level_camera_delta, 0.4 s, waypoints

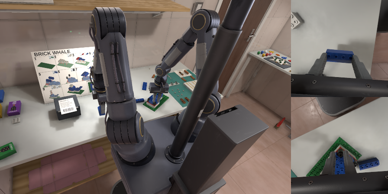R 158 674 800, 0 100 0, -99 0 -16, 17. L -154 664 678, 0 100 0, 37 0 -93, 56. Base. Camera 1551, 9 63 77, 99 -13 0

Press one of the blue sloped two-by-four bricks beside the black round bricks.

R604466492500500500500 L635483569500468500487 B500500500
